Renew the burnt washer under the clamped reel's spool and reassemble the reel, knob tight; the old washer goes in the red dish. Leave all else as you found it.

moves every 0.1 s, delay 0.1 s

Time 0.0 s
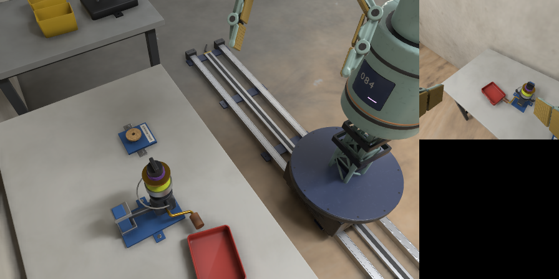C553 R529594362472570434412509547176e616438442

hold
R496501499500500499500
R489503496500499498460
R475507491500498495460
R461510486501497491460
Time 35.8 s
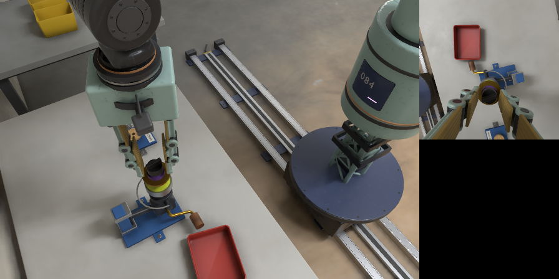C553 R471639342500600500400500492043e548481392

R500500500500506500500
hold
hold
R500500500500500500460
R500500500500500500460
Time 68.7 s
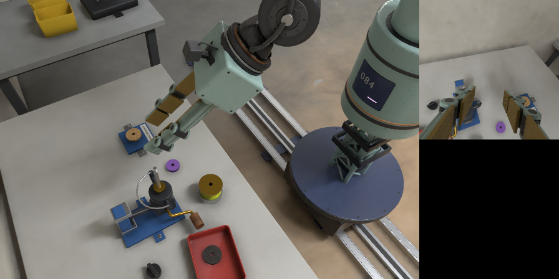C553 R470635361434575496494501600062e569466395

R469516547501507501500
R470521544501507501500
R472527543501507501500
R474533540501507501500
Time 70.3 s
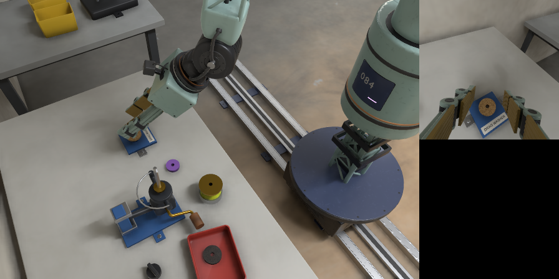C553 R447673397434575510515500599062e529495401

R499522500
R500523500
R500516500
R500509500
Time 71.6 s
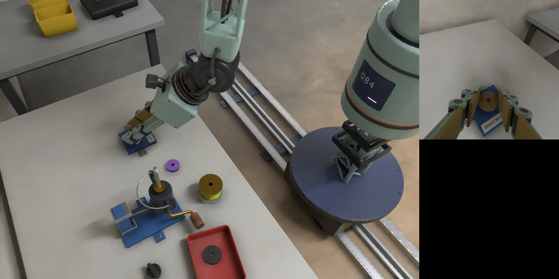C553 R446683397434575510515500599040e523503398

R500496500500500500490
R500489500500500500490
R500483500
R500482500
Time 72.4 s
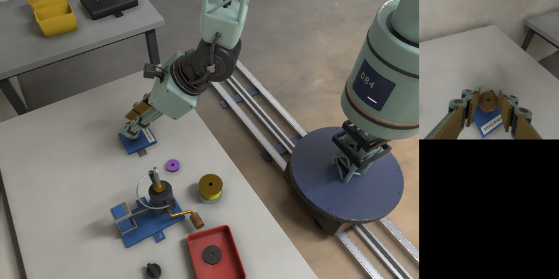C553 R446675397434575510515500599040e528497400

hold
R502494495
R505487490500499500500
R511475480500497500500
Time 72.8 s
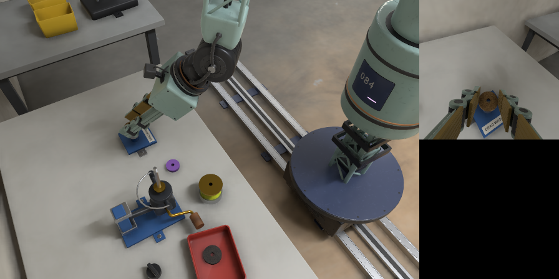C553 R447674396434575510515500599040e528497400

R514467471500495500500
R517462463500494499500
R518461461500493499500
R518461459500492500500
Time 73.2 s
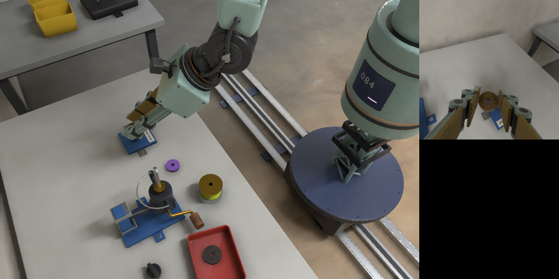C553 R453660383434575506508500600040e539486397

R519461459500492500500
R519463458500492500500
R519464457499492499500
R520465456499492500500
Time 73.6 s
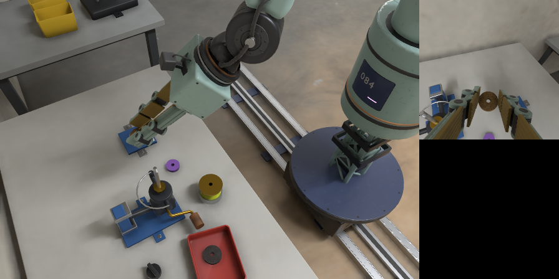C553 R461645366433574499498499600040e555475394

R520468456499492499500
R519475457499494500500
R517484461499496500500
R512498472
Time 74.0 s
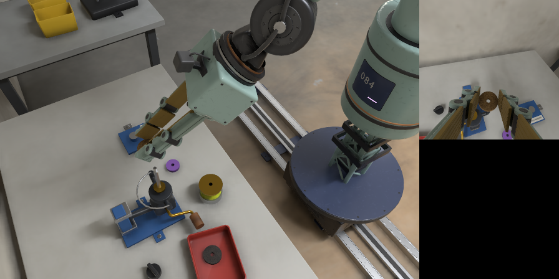C553 R469633349434575493489500599040e569467392

R506510484
R502514493
R500513498
R500511501
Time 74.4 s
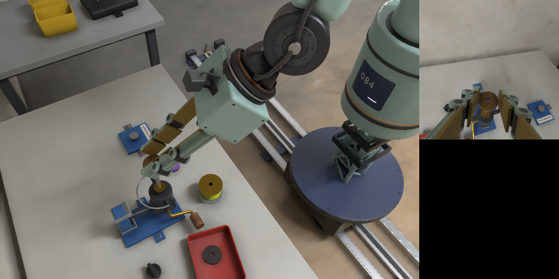C553 R472636343434574492488500599040e569469386

R500510501
R500506500
hold
hold
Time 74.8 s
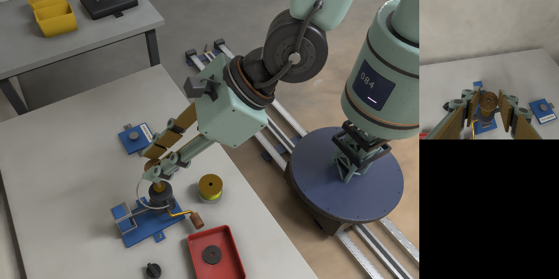C553 R472639343434574491488500599040e568471385

hold
R500508500
R500517500
R499527500
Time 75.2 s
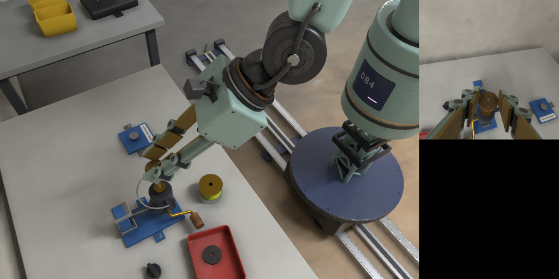C553 R472642343434575492488500599040e566473384

R500531500
R501531500
R501527500
R501518500
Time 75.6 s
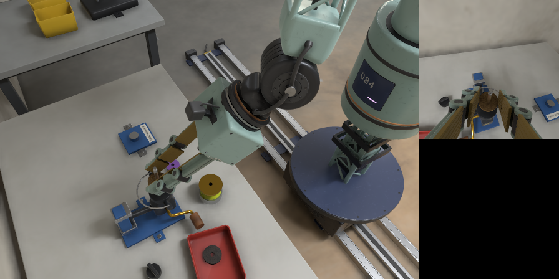C553 R472655343433574492488500599040e559481377

R500510500500500499516
hold
hold
hold
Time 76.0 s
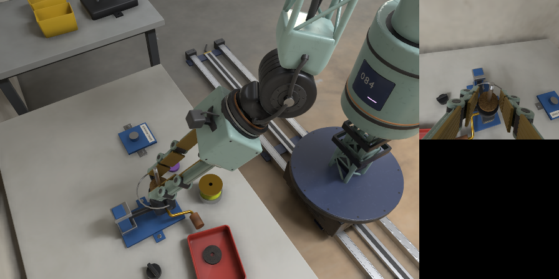C553 R472657343434575492488500599056e558483376

hold
hold
R500493500
R500483500
R500467501
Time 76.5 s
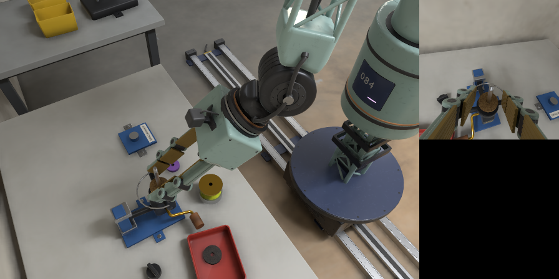C553 R472655342434575492488500599056e558482377

R500456501
R501456501
R503466501
R510486504
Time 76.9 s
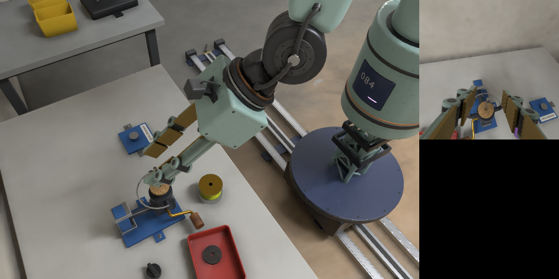C553 R472639343434575491488501599056e567472385

R520503508500499500522
R529523512
R533536514
R536544515501499499500
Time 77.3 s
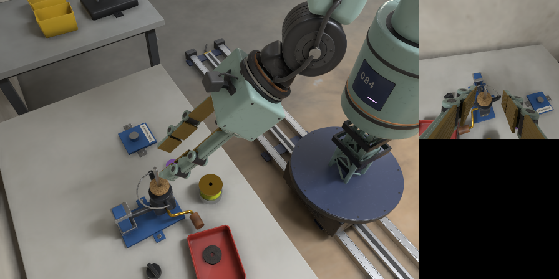C553 R481642347434575491487501599061e570469386

R535546515
R532546514501499498500
R528543512
R520534509
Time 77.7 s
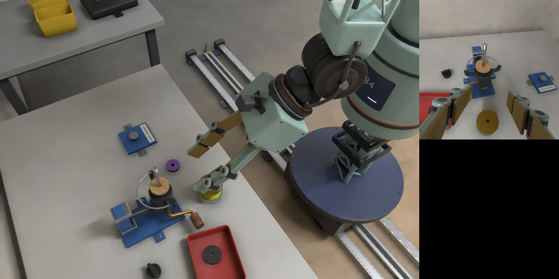C553 R495661352435575490485500599078e564479376

R511523505
R504511502
hold
hold
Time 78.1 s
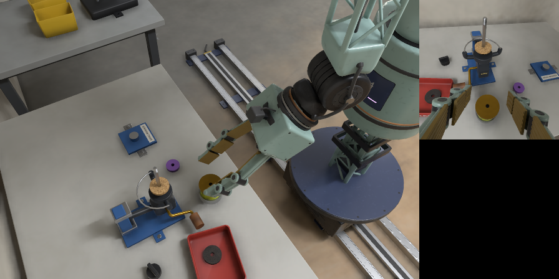C553 R499669354435576490485500599078e560487369

R500500500500500499500
hold
hold
R500506500
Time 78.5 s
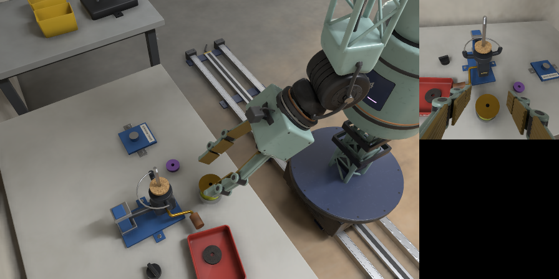C553 R499669354436576490485500599078e560487369

R499515500
R499526500
R500531500
R500530500
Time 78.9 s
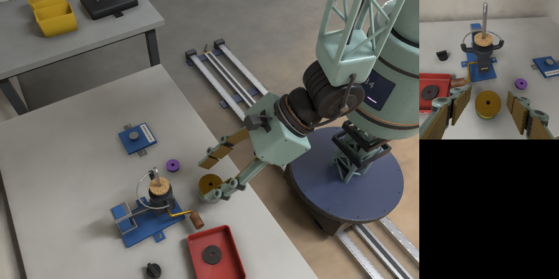C553 R499678354436576490485500599078e554495364

R501524500
R501515501
R501508500
R500503500
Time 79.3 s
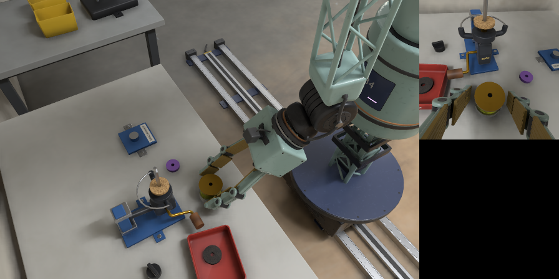C553 R499685354436576490485500599078e551502360

hold
R500499500500500500460
R500500500500500500460
R500500500500500500460
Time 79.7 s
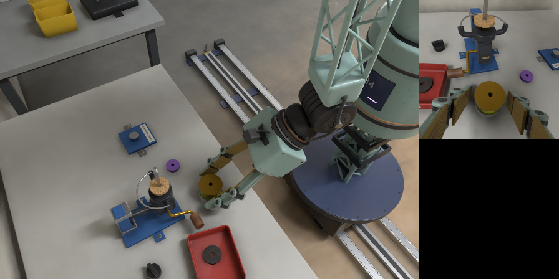C553 R499685354436576490485500599073e550503360

R500500500500500500460
R500500500500500500490
R500500500500500500490
R500498500500500500490
R500492500
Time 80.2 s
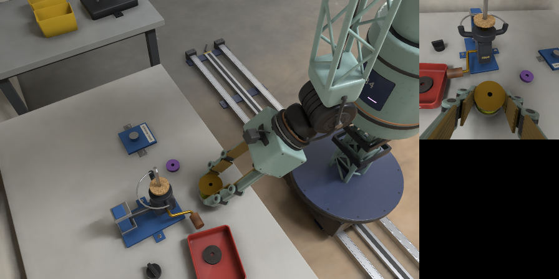C553 R499685354436576490485500599057e550503360

R500486500
R500482501
R500483500
R500488500
